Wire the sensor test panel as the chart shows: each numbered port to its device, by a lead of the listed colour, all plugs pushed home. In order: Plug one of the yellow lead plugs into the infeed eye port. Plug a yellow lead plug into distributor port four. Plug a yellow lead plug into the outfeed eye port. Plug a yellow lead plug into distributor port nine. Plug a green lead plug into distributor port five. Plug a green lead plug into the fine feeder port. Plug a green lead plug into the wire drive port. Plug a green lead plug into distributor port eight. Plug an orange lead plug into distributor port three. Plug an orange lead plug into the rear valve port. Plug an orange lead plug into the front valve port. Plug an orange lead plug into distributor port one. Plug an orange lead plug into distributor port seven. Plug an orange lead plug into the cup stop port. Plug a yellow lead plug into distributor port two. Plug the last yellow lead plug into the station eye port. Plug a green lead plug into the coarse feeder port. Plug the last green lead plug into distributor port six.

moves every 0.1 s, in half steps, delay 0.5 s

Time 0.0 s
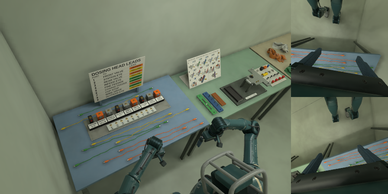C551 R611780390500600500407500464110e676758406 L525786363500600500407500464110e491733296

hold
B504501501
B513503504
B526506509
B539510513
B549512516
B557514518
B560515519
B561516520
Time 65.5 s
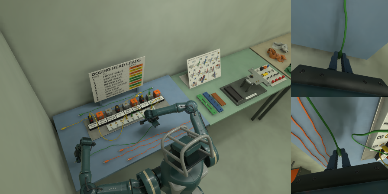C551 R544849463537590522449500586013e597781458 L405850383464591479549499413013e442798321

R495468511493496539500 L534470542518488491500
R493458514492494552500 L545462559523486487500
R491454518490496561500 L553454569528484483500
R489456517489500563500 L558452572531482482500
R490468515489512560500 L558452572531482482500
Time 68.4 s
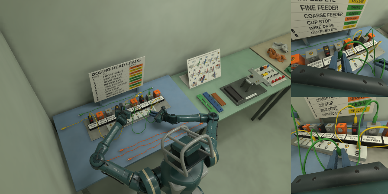C551 R531847487424542550555500584013e648817458 L480824481503554584600506493013e448798366

L504516515e509512511
L503506507e504502505
L501504503
hold
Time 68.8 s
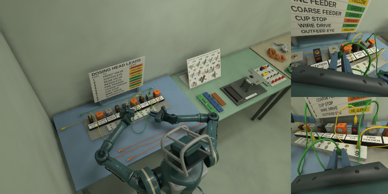C551 R531847487424542550555499584013e648817459 L486834492500546589600501499013e453807375

hold
hold
hold
hold
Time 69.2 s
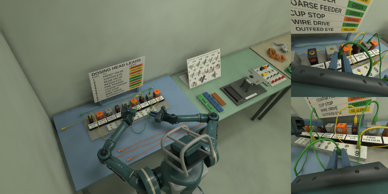C551 R531847487424542550555499584013e647817458 L487838496499543590600500501013e455811379

hold
hold
hold
hold
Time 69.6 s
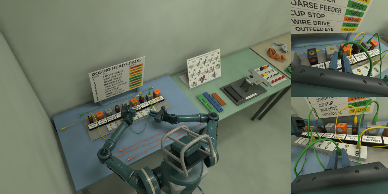C551 R531847487424542550555499584013e648817459 L487838496499543590600500501013e455811379

hold
hold
hold
R493502514 L493500514
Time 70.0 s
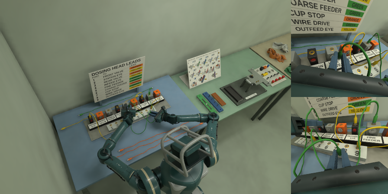C551 R531847487424542550555499584013e648817458 L487838496499543590600500501013e455811379

R486502529 L483502529503500499500
R476504547499500502500e473490511 L474504545
R472504556 L469506554
R474506550 L471504550
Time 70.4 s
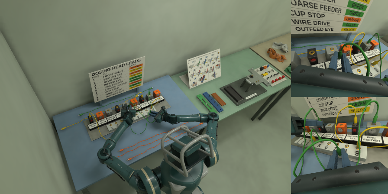C551 R531847487424542550555499584013e648817458 L487838496499543590600500501013e455811379

R481508535500502500495 L478506536500500500495
R492508519 L489510519500500500504
R497512505 L496512507
R500516500 L500516500
